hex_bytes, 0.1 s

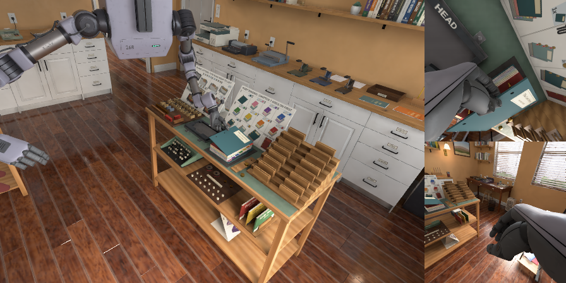R -528 560 649, 33 85 41, 90 -15 -41, 14, tips 15 32 125, 22 62 125, 5 61 126, -11 40 66, -27 37 60. L 158 779 1275, 67 21 -71, 15 -98 -15, 0, tips 14 -40 124, 21 -53 125, 5 -53 125, -12 -43 56, -28 -40 50. Base. Camera 867, 5 56 82, 100 -8 0

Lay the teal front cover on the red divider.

800800800800800800DAD8008008008008008008008008008008008008008008007FC7F5800800800800FFF800800800800800800800800800800800800800800800800800800
